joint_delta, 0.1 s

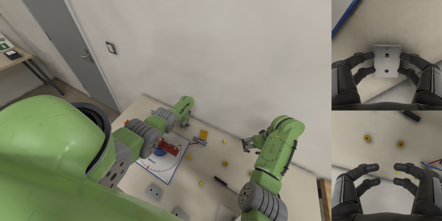R joints 6 0 59 49 128 138 12, 546 -249 194, 0 0 -100, -32 95 1, 28, tips 18 -22 130, 18 22 130, -18 22 130, -18 -22 130. L joints -1 46 1 23 23 -82 -108, 624 190 12, 0 0 -100, 68 74 0, 50, tips 18 33 136, 18 -33 134, -18 -33 134, -18 33 134. Torso joints 826. Base. Camera 101 38 865, 52 31 -80, 51 -86 0

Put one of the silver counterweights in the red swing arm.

R500501485517498503497501t500500500i500501500m500500500r500500500 L502386617621567343560485t500483494i500525490m500526490r500474489 T503 B500500500
